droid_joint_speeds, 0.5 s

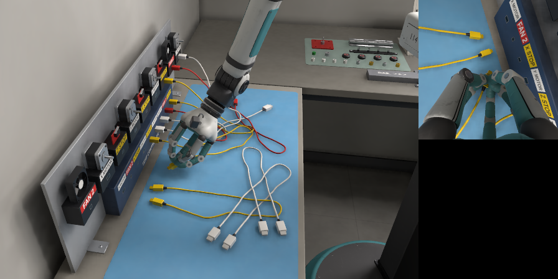R joints 19 68 92 -66 -33 135, 705 -89 46, 62 31 -72, 22 -95 -22, 5, tips 0 -9 142, 8 -3 141, 5 7 142, -3 13 144, -11 -10 144. Torso joints 896. Camera 723 708 688, -10 -80 -59, -99 14 -1

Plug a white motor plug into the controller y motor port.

[-0.20, -0.11, 0.11, -0.25, -0.13, 0.06, 0.98, 0.000, 0.000, 0.000, 0.000, 0.000, 0.000, 0.000, 0.000, 0.000, 0.000, 0.000, 0.000, 0.000, 0.000, 0.000, 0.000]
